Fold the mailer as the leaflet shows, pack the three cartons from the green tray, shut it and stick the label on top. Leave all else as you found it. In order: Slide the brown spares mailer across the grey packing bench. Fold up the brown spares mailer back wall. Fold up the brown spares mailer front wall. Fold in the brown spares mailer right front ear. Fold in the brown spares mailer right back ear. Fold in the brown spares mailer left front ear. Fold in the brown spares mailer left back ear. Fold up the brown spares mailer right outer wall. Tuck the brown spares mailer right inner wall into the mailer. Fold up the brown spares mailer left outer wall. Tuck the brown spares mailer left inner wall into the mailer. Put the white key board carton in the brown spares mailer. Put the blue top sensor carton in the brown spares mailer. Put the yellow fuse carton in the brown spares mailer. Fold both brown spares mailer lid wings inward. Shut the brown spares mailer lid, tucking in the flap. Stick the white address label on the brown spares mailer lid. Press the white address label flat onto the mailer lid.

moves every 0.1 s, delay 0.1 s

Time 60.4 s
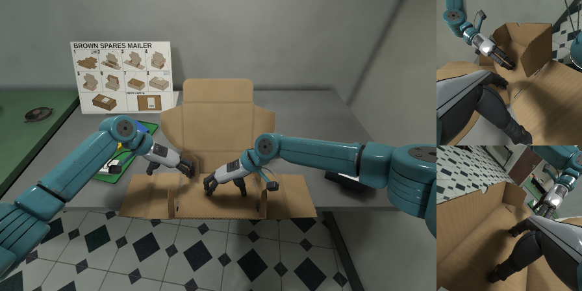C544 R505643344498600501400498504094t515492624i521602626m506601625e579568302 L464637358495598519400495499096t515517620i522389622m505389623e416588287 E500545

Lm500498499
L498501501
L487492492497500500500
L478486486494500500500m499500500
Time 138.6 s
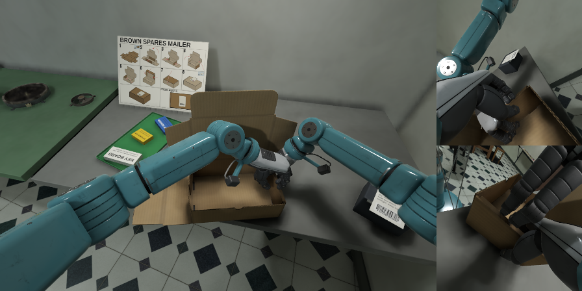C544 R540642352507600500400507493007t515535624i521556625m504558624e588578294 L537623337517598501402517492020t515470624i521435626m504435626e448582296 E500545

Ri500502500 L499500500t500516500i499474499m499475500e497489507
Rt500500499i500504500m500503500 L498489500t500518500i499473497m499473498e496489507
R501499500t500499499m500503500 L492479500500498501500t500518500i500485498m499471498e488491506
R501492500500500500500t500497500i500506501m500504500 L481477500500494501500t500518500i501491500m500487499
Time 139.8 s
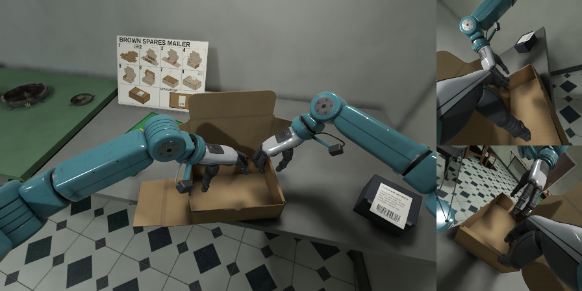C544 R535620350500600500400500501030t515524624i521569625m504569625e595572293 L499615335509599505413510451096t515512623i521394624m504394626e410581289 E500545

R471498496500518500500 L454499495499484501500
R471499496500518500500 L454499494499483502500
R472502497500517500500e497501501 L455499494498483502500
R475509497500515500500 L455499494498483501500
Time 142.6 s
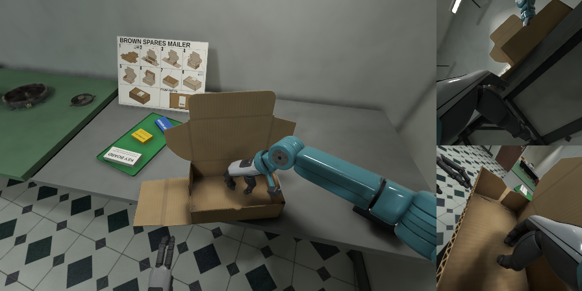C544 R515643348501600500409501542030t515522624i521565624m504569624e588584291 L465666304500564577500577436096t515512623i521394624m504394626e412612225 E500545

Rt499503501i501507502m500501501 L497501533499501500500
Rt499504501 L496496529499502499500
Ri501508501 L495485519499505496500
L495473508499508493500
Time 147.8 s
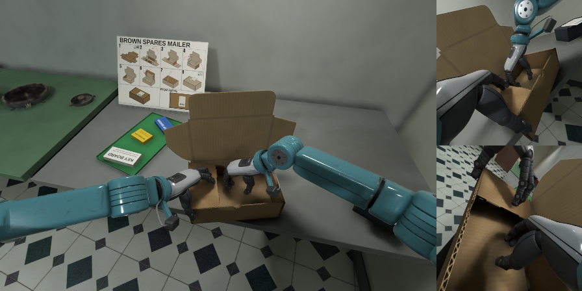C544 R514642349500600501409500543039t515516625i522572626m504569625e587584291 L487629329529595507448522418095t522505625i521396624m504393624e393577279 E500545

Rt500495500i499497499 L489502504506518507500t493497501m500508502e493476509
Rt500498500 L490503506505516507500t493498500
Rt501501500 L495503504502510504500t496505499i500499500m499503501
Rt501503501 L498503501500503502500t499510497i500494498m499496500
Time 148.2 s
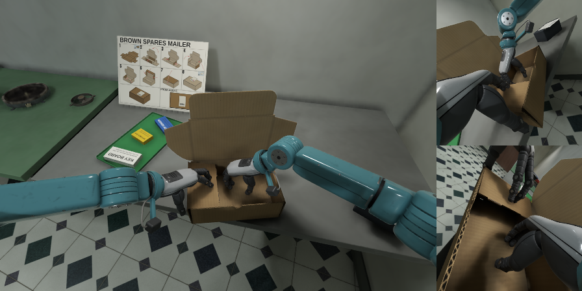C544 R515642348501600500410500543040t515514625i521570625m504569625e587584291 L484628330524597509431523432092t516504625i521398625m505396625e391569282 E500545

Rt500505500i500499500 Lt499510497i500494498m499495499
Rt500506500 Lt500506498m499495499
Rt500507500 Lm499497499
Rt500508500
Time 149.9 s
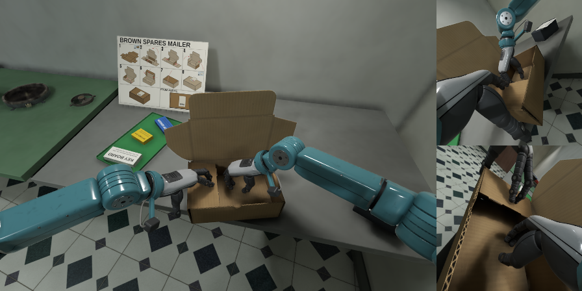C544 R515642348499600501410499543023t515531623i521569625m504569625e588584290 L483629330523597509430523432096t515515622i521393624m504391624e394586272 E500545

Rt500494502i500500501
Rt499489502i500501501
Rt499486502i500502501m500502501
Rt499485502i500503501 L499501503500503501500t500495502i500505502m500507501
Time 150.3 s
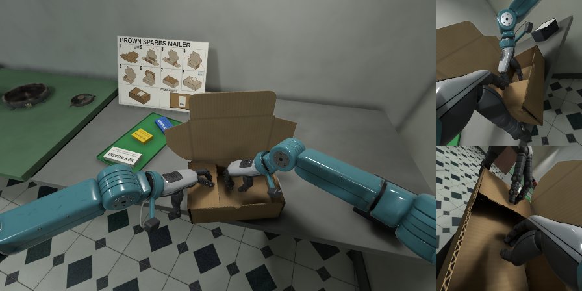C544 R514643348497600502410497543017t516535622i521566625m504569625e588585289 L484629330523597509430523432096t515514622i521393624m504391624e394587272 E500545

Rt499484503i500504502 L498501508503510502500t500489502i500511501m500512501
Rt499484503m501502501 L497502512505515502500t500488502i500512501m500513501
Rt499484502i500505501 L496502514505517502500t500490501i500511500m500511501
Rt499484502i500506501 L496501514505516502500t500490500i500511500m499513500
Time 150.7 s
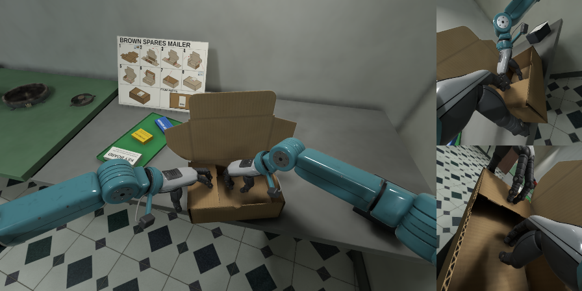C544 R514643348498600502410497543024t515529623i521566626m504570626e588584290 L483629333523597510420525445086t515503624i521405625m505400625e393581276 E500545

Rt499485502m500500499 L497501514504514500500t500489500i500512500m499512500
Rt499486502i500506501m500499500 L498502513502513499500t500489500i500511500m499512500
Ri500507501 L498503513501512498500t500489500i500511500m500512500
Rt500487502i500507500 L498502513501511498500t500490500i500512500m500512500
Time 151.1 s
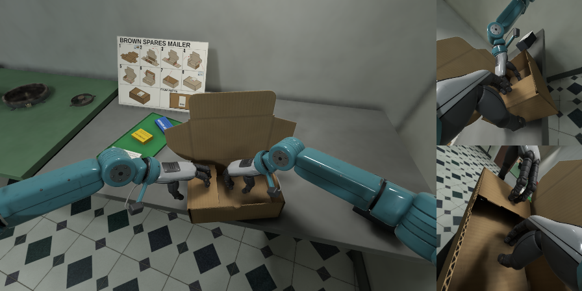C544 R515643348499600501409498543030t515524624i521568626m505570625e588584290 L482629338525596511411528464062t515491625i521416626m504411625e395578280 E500545

L499502513501510498500t500490500i500511500m500512500
L500503512500510498500t500501500i499501500m499500500
Rt500491501i501502500 L500504511500509497500t500499499i499501499m500498499
Ri501500500 L501504510500507497500
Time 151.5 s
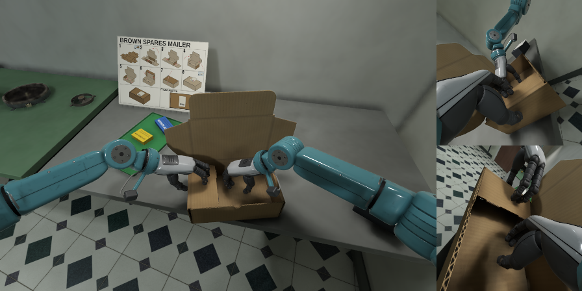C544 R515642348500600501409500542036t514521625i521574626m505570626e587584291 L482628342531595508408532478048t515483625i522423626m504419625e400581283 E500545

Rt501493501i501499500 L502503508500506497500t500493499i499507499m500504500
Rt501494501 L502503508500506497500
Rt501495501i500498500 L502503508500505497500
Ri500497500m499500499 L503504508500505498500
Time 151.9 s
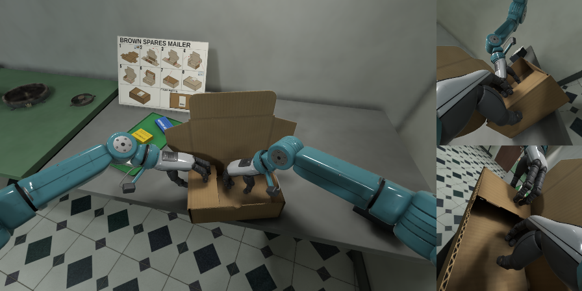C544 R515642349500600501410500543036t514520625i522573626m505569626e587584291 L483629345537593505408537487043t517481624i521425625m504421625e404583285 E500545

Rt501496501i500496500 L503505508500504501500t497495500i500505500m500502500
Rt501497501 L503507507500503505500
Rt501498501i499495500 L504511505500502511500
Rm500500501 L503514504499500514500t495496499
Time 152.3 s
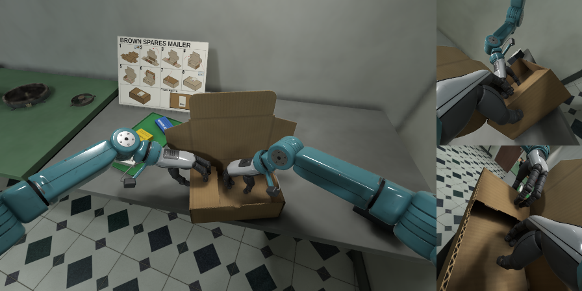C544 R515642349500600501409500542035t514521625i522572626m504569625e587584291 L483630346534594503406534492040t518480624i522427625m504423625e408581288 E500545

Rt502499501 L502516504499500514500
Rt503500500i500495499 L501517503499500512500t497496499i500501500
L501518502499500512500
Rt503501501 L501519501499499513500t500495500i500503500m500503500
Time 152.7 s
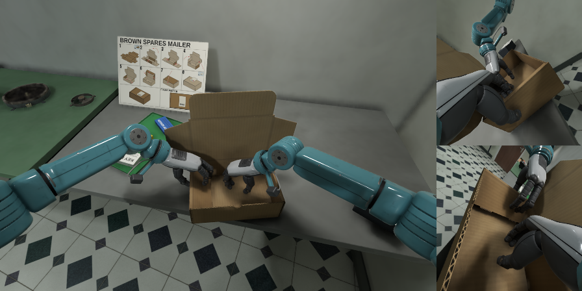C544 R515642348500600501409500542033t514521625i521570626m504569626e587584290 L483635347516599502402516493036t514477623i522429625m504423625e411578292 E500545

Ri500496499 L502521501499499513500t501495500i500504500
Rt502502501 L502518501499500511500t501494499i499505499m500503499e512495508
Ri500501500 L501512501t501492499i499506499m500503499
Ri500503500 L501506501m500503499
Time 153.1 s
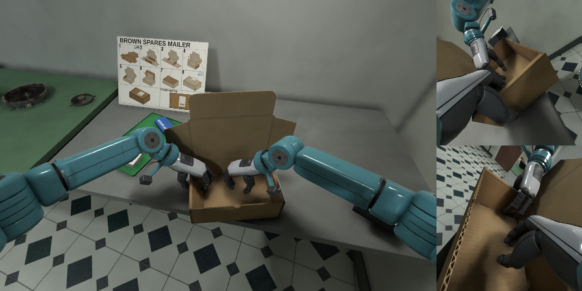C544 R515642348501600501410500543030t515523625i521566625m504569626e587584291 L482641347500600501400501492030t515475623i521433624m504427625e415576295 E500545

Rt502501500i500503501 Lt501491499i500505500m500503500
Lt501493499
Rm501500499 Lt501492498i500505499
Ri500501500 L500506501t501487497i500508498m500502500
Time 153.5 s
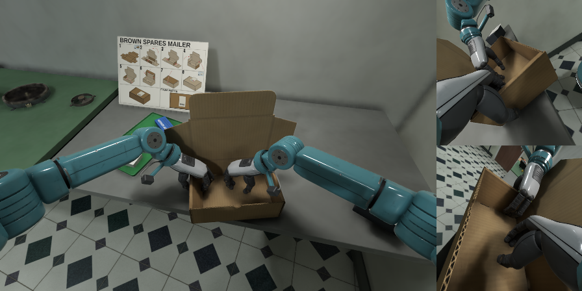C544 R515642349500600501409500542031t515523625i521569625m504569625e587584291 L482641347500600501400500492028t515474624i521433625m504430624e415576295 E500545

Rt502502500 L498506501500500499500t501485496i500510497m500504499
L497507501500500497500t501484496
Rt502502500i500501500m499500501 L497507502499500497500t501484496i499512497
L496507502499500497500t501483496m500503500
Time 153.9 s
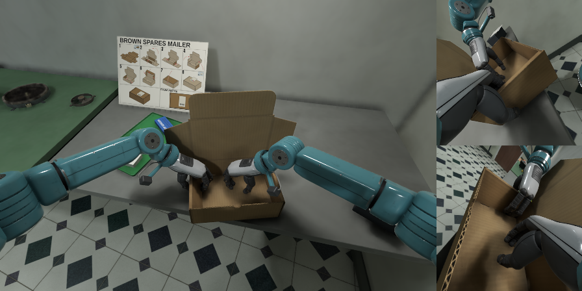C544 R515643349500600501409500542031t515523624i521569625m504569625e588584291 L481641347504600501400504492024t515472623i522433625m504432624e414577294 E500545

Rt502502500 L496506502500500497500i499514496m500503499
L495506501500499496500t501484495i499515496m500504499
L495506501500500496500
L494506501500500496500t501483495i499517495m500506498
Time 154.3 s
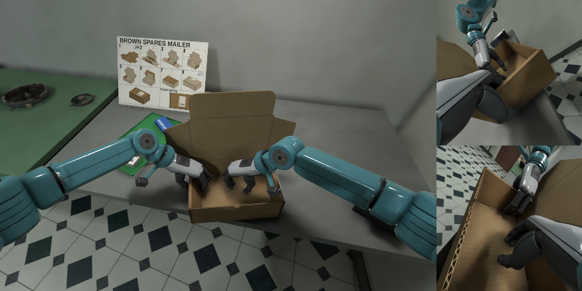C544 R515643348500600501409500542031t515523624i521569625m504569625e587584291 L481641347510600501401510492023t515469623i522432625m504431625e412579292 E500545

Rt502503501m500501500 L493506502500500497500i499519494
L494506502500499498500
Lt502484494i498521493m500508497
Rt502502500
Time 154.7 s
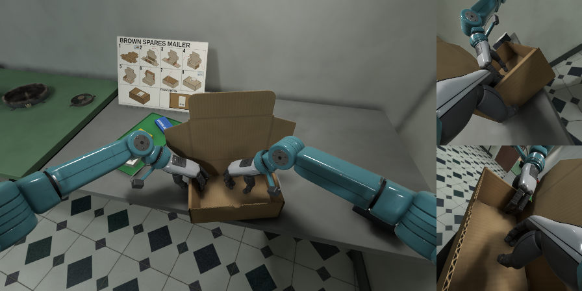C544 R515642349500600501409500542031t515524625i521570625m504570625e587584291 L480641347514599502401514492018t515466622i522432625m504432624e411580291 E500545

Ri500500501 Lt502484494i499521492m501508497
Rm500499500
Lt502482493i499522492m500509497
Lt502481493i498521493
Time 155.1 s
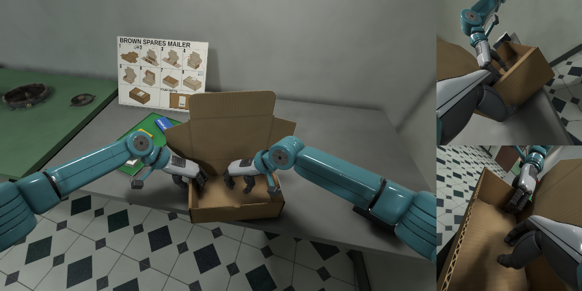C544 R515642348500600501409500542031t515523625i521569626m504570625e588584290 L479641347514599502401514492013t516464621i522436624m505435623e411580291 E500545

Ri500501500
Lt503479492i499519493m500506498
Rt502504500 L501503502t503479492i499518493
Lt503478491i499520492m501505499
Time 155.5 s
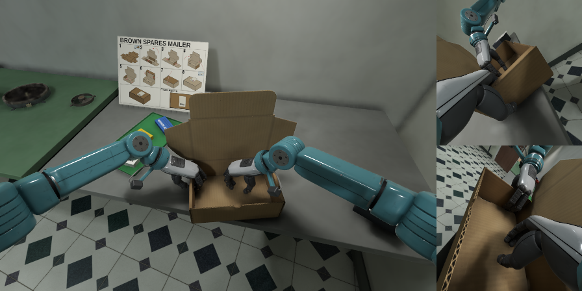C544 R515642349500600501409500542031t515523624i521569625m504569625e588584290 L479642347513599502401513492004t516460621i521442624m504440622e411580291 E500545

Ri500501500 L502504501499500503500t503477490i498521491m501506499
L503505501499501507500t503475488i498523489m500508497
L503506500498501509500t502473487i493523489m500508497
Ri500501500 L503507499499500510500t501471486
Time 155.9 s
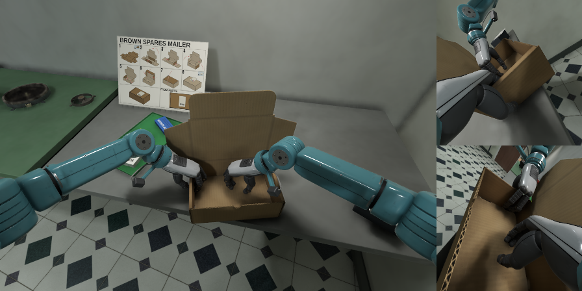C544 R515643349500600501409500542031t515524624i521570625m504569625e588584291 L479642347506600501400506492003t516461622i522443624m504442622e412578293 E500545

L503507501499500510500t503471485i498524488
L503508501499500510500
Rt502504500 L502508501499500508500
hold
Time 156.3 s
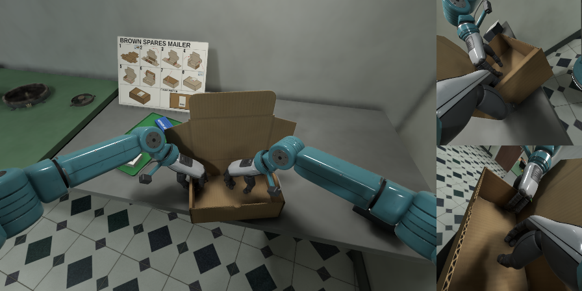C544 R515643349500600501409500543031t515524624i521570625m504569625e588584291 L479642347494600500401494492003t515462622i520444624m504443622e415575295 E500545

L501508502
Rm501501500
Ri500500501
R502512497t502501500i500503501m500503500
R502501497
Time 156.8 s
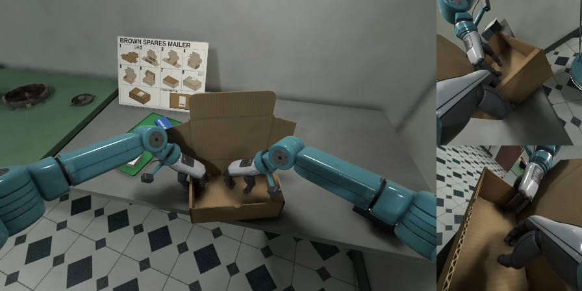C544 R515642348500600501409500542031t515524624i521570626m505571625e588584291 L479642347493600500401493492003t515462622i520444624m505443622e415575296 E500545

R504493498500503501500i500504500
R508492498503511504500t500499500 Lt505468483i499522489
R514496499505518506500t499498500i500500499
R517501498506521507500t498497500i500499500 L500507501500502501500
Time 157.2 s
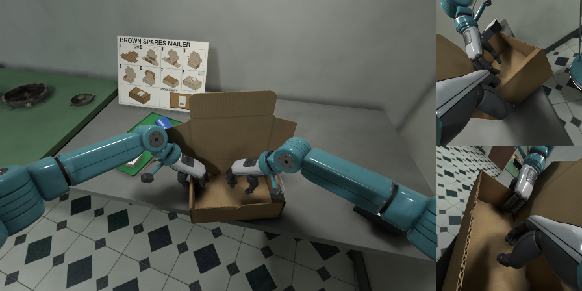C544 R519640347496600504416495555034t516524624i521573625m504572625e594585286 L479641347493600500401493492003t516462622i522444624m505443622e415575295 E500545

R516501498507522508500t499498500 L500507501499503500500
R516502497507522508500i500499500 L500507500499504500500
R515502498507522507500 L500507500500504501500
R514502500506521506500 L500506500500504501500
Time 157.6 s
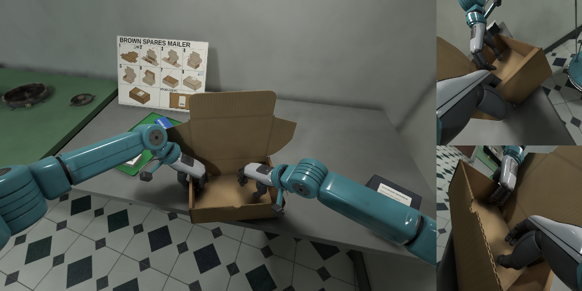C544 R525640346488598516439480576035t515522624i521572625m504572625e601592273 L479641347493600500400493497003t517462622i522444624m505444622e416575295 E500545

R511502503506520505500 L500506500500503501500
R505503508506518504500
R501503510505515503500
R500502507503509501500
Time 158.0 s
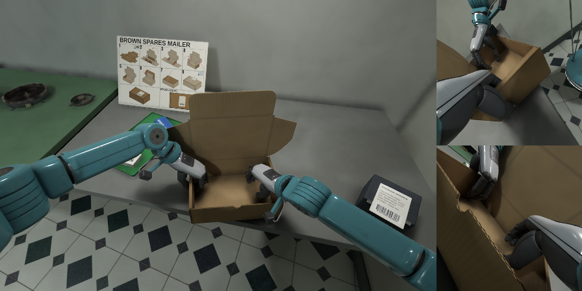C544 R527640349487595527462470587035t515522624i521572625m504572625e597601265 L479641347493600500400493499003t517462623i522444624m505444622e417575296 E500545

hold
hold
hold
Rt499499500 B505504495
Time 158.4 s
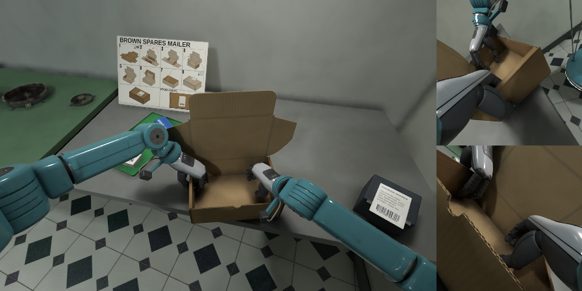C544 R528640349488595529465469588035t516522624i521572625m504572625e595602264 L479641347493600500400493499003t517462623i522444624m505444622e417575296 E500545

B515512484
B527521471
B537528462
B543532457
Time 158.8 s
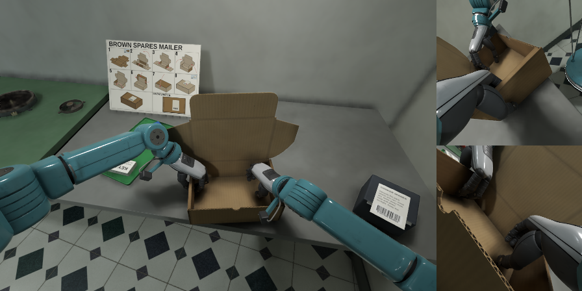C544 R527640349488595529464469588036t515521624i521572625m504572625e595602265 L479641347493600500400493500003t517462622i522444624m505444622e417575296 E500545

B542531457
Rt499500500 B536527462
B526519473
B513509487
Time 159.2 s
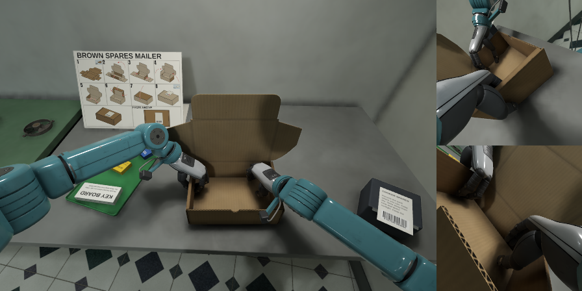C544 R528640349488595528464469588035t515521624i521572625m504572625e596602264 L480641346493600500400493500003t517462622i522444624m505443622e417575295 E500545

Rm500499500
hold
hold
hold
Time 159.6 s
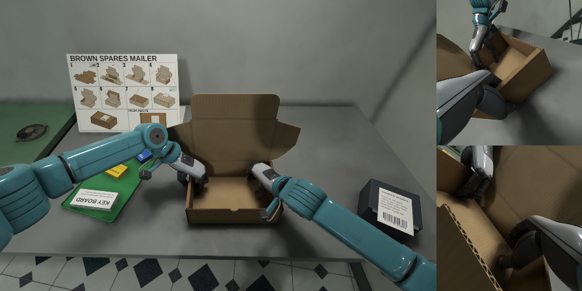C544 R528640349488595529464469588033t515523624i521572625m504571625e595602264 L479641347493600500400493500003t516462622i522444624m505443622e417575296 E500545

hold
R495495497495491498500t500499500i500499500m500499500 L500500501500500500500
R490488493491482495500t500504500i500494500m500495500 Lt502473487i497519491m500504499
R489480492491477495500i500490500 Lt501480492i498515494m500502500
R488475491492475495500i500495500m500495500 L501501499t500485494i496512495m500501500
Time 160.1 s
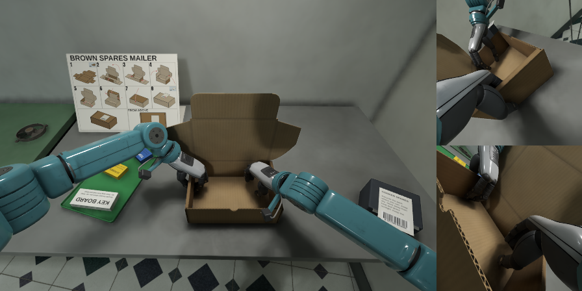C544 R525637347489597519449478583029t515524624i521568625m504569625e599594272 L479641347493600500400493499004t517462623i526444624m505443623e417575295 E500545

R487470493494474496500t500504500i500495500m500495500 Lt499488496i494510496m500499501
R486466494495473496500i500498500m500496500 Lt500490497i497508497
R485465494496472497500t500504500m500497500 Lt501491497i499507497m500499500
R482466493497472497500t500501500i500499500m500499500 Lt501492498i500506498
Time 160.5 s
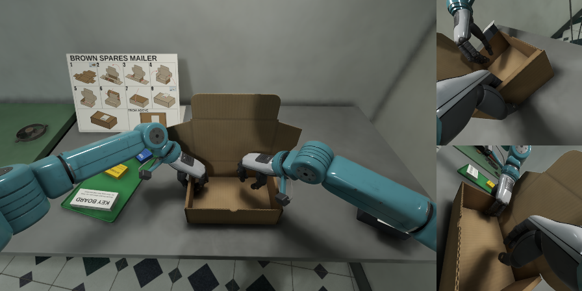C544 R520625343491599508421488560019t515529624i521562625m504563625e601582283 L479641347493600500400493500006t515463623i521444624m505442624e417575295 E500545

R473476490498475499500t501505499i500496499m500498499 Lt501493498i500505498m500499500
R464487488500478500500t500499500i500499500m500499500 Lt502493498m500498501
R458496487500480501500t500503499i500498499m500498499 Lt502494498
R456498488500481502500t500500501i500502500m500501500
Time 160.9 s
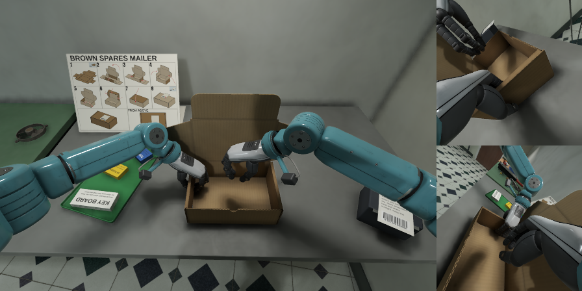C544 R508617339491599503405490530014t515531624i521560625m504561625e592578291 L479641347493600500400493500007t515463623i521443624m505440624e417575295 E500545

R455499488500481503500t500502500i500499500m500499500 Li499504499
R456501489500482503500t500505499i500497500m500499500 Li499505499m500501500
R463507492500487502500t500499500i500501500m500501500
R471513495501492501500
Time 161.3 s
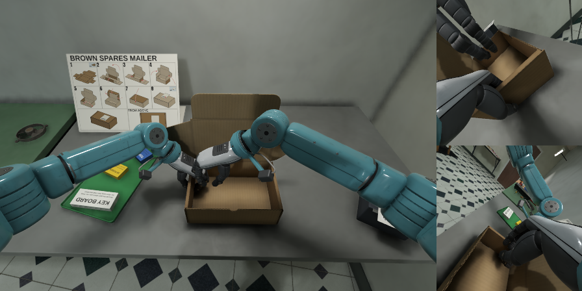C544 R489617334487599500401487504010t515534624i521558625m504560625e577580296 L479641347493600500400493500007t516463623i521443625m505440624e417575295 E500545

R484511498t500497501i500503501
R494505500500499500500
hold
R501500500
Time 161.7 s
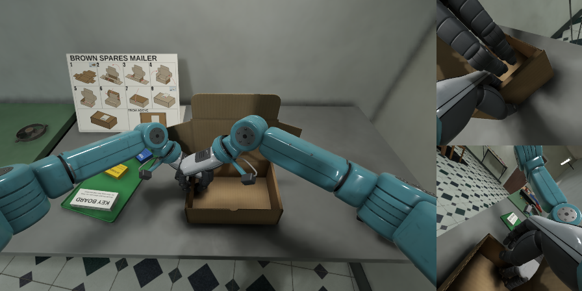C544 R483620333486599500401486499015t515531624i521562626m504562625e573581297 L479641347493600500400493500007t516464623i520443625m505441624e417575295 E500545

hold
R500504500
R499510501500502501500
R499513501
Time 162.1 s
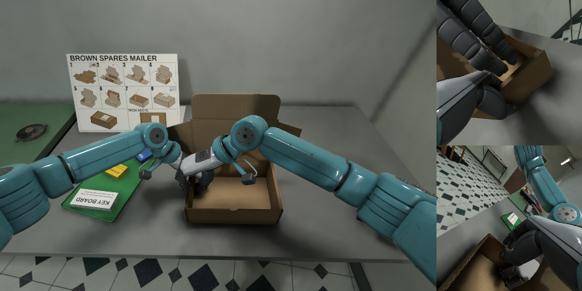C544 R483621333486599500401486499015t515531624i521562626m504562625e573582296 L479641347493600500400493500007t516464623i520443625m505441624e417575295 E500545

R501511501
R502509501
R503512501500501499500i500501500
R503516501
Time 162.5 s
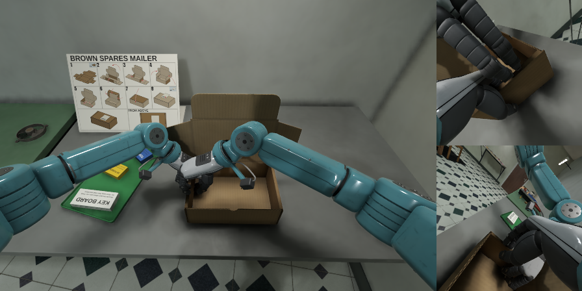C544 R483623333484599500401484500015t515531624i521561625m504562625e573583296 L479641347493600501400493500007t515464623i520443625m505441624e417575296 E500545

R504519501m500500501
R504520501i500502501
Ri500503501
hold
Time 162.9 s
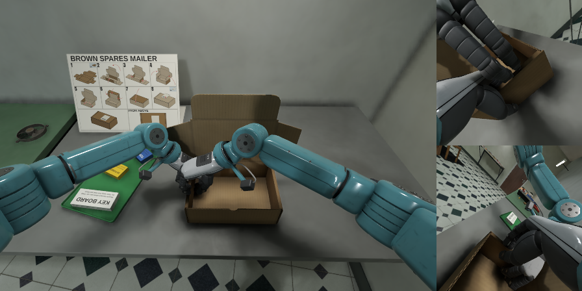C544 R483624333483598500402482501014t515531624i521560624m504561624e573584295 L479641347493600501400493500007t515464623i520443625m505441624e417575296 E500545

Ri500504502m500502502
R505519500i500505502m500503502
hold
R504518500t500497500i500509502m500506502 Lt502495499i500505498
R503513500t500492500i500516502m500513502 Lt501498500i500502500
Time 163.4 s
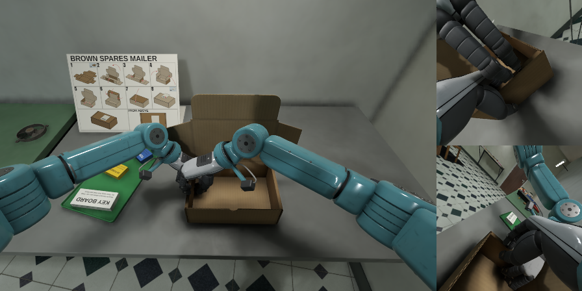C544 R483624333482598501402482501015t515531624i521561624m504561625e573584295 L479641347493600501400493500007t515463623i520443625m505441624e417575296 E500545

R502506500t500486500i500523501m500519502 L500500501t500501500i500499500m500499500
R502496500t500483500i499529500m500525501 Lt500501500i500498500m500498500
R503486500t500482500i499528498m500527499e505489506 L500498501t500501499i500497500m500497500
R511476500500501499500t500483500i500513499m500521498 L500491500500500499500t500501499i500497500m500497500
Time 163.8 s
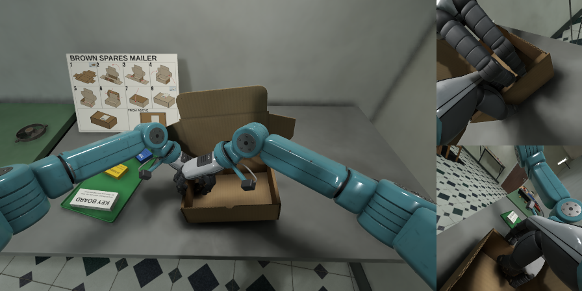C544 R484622333485599500401485501055t515516625i521587626m504584626e574582296 L479641347493600500400493500011t515466624i520441625m505439624e417575295 E500545

R521474500500503499500i500501500m500506499 L500482500500500498500t500506500i500493500m500494500
R534479500500505498500m500497501 L500472500500500497500t500512501i500487500m500489501
R543485500500507497500m500495501 L500464500500501497500t500517501i500483500m500484501
R548489500500508497500 L498460500499501496500t500519501i500482500m500482501
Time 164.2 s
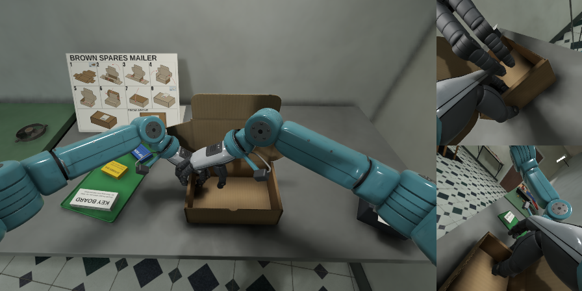C544 R494613333487599501401487506077t515502625i521593625m504594625e586577295 L479632347496600501400496500028t515474624i520431625m504430625e413571295 E500545

R549490500499508498500 L496462496499500496500t500514500i500487500m500488500e485484500
R548492498499506498500 L483472486499498497500
R547495493499503497500 L469482474500496499500
R546499487499499497500 L461487467500494500500t501502500
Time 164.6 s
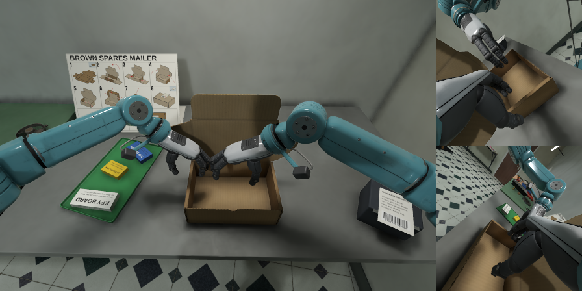C544 R515609332490600502402490516076t515501625i521593625m504593626e602574287 L475618343500600500400500499059t514490624i521416625m504415625e401566291 E500545

R546501484499496498500 L461489466500494500500
R547503482500495498500 L462497466499494500500
R546503482500496497500 L462505466499494500500i501500500
R545503482499496497500 L461509466499494500500
